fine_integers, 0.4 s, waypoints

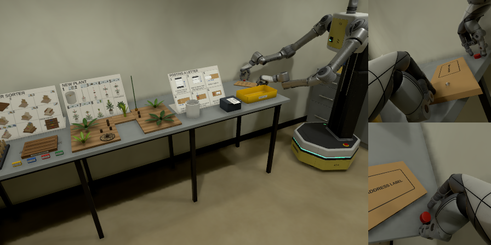R 782 -215 781, -1 3 -100, 100 -10 -1, 24, tips 14 23 135, 16 78 136, 7 47 80, -11 43 72. L 699 -15 781, 46 -35 -82, -83 16 -53, 0, tips 23 -48 87, 18 -54 135, 7 -47 80, -11 -43 71. Base. Camera 1268 2046 1530, 5 -88 -47, -100 -3 -5
78187,-21472,78123,-23029,-20885,-218,2376,1393,2265,13465,1635,7826,13576,715,4698,7987,-1082,4339,7176,69942,-1537,78072,-17327,22638,-8671,0,2251,-4772,8662,1807,-5450,13529,653,-4679,8008,-1082,-4320,7102,0,0,0

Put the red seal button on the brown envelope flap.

78187,-21473,77490,-23049,-20886,-259,2374,1418,2263,13471,1629,7838,13578,711,4699,7998,-1082,4263,7125,69951,-1531,78043,-17410,22571,-8696,0,2296,-4798,8728,1636,-5986,13580,635,-4633,8087,-1084,-4320,7094,-8,-3,0
